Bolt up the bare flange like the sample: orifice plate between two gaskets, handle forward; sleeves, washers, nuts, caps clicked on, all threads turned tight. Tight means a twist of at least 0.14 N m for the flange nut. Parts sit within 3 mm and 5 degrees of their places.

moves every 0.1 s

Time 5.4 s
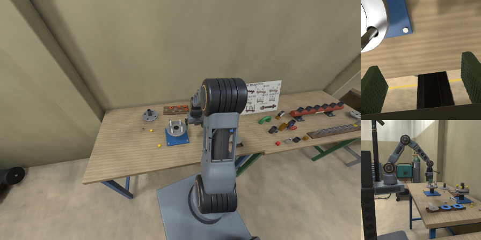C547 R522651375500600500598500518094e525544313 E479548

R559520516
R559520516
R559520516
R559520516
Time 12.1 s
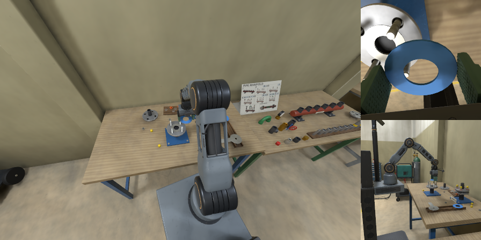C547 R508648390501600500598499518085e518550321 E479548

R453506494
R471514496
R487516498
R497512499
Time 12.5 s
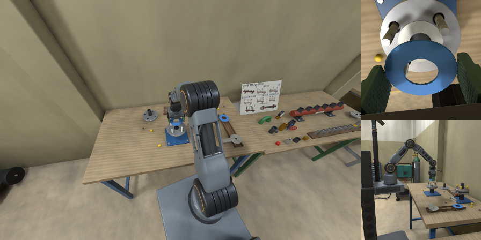C547 R492651388500600500598500518085e512552322 E479548

R500507500
R500503500
hold
hold
hold
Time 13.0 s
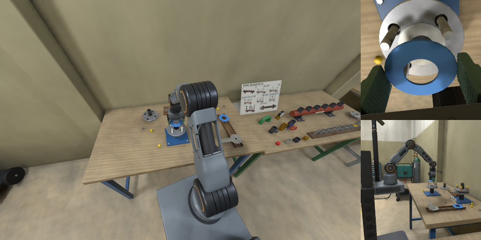C547 R491653388500600500598500518085e512553323 E479548

R500502500
R500505500
R500506500
R501506500
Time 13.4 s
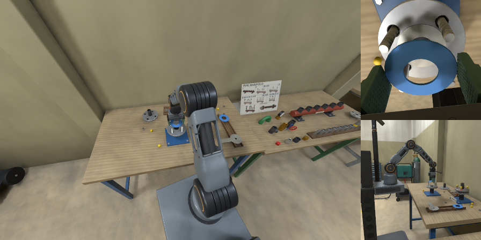C547 R491655388500600500598500518085e511554323 E479548

R501505500
R500506500
R500506501
R500506500
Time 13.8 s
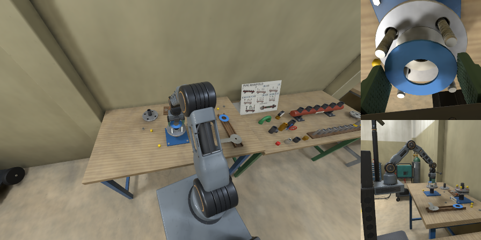C547 R492657388500600500598500518085e511555325 E479548

R500505500
R500506500
R500506500
R500505500
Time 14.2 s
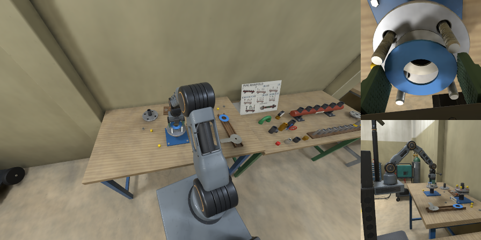C547 R492660388500600500598500518085e511556326 E479548

R500505500
R500506500
R500506500
R500506500
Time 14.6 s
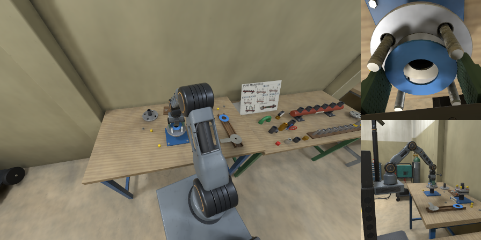C547 R492662388500600500598500518085e510557327 E479548

R500506500
R500505500
R500505500
R500506500
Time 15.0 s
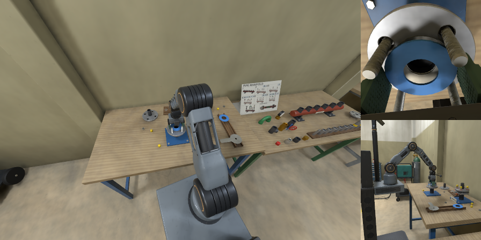C547 R491665388500600500598500518085e510558328 E479548

R500506500
R500506500
R500506500
R500505500
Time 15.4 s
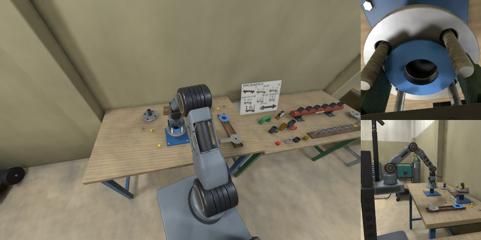C547 R491667388500600500598500518085e510560329 E479548

R500503500
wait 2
R500500500500500500510
R500500500500500500507
hold
